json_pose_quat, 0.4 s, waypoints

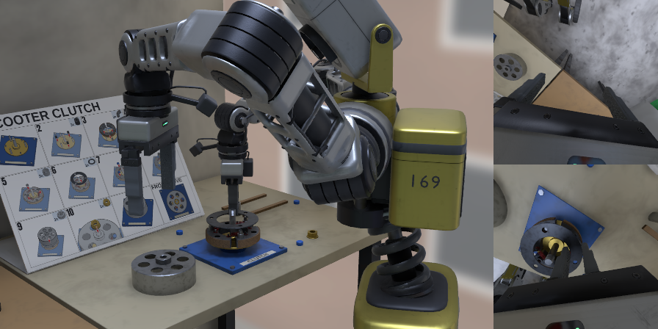R 354 -275 89, 0 0 -100, 24 -97 0, 23. L 319 248 297, 0 0 -100, 0 100 0, 110. Base. Camera -76 1138 618, 26 -92 -28, -96 -27 -1
{"right": {"position": [0.354, -0.275, 0.089], "rotation": [0.001, 0.993, 0.118, 0.000], "gripper": 0.023}, "left": {"position": [0.319, 0.248, 0.297], "rotation": [0.000, 0.000, 1.000, 0.000], "gripper": 0.110}, "base": [0.000, 0.000, 0.000]}

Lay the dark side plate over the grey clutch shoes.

{"right": {"position": [0.354, -0.274, 0.085], "rotation": [0.000, 0.993, 0.118, 0.000], "gripper": 0.000}}
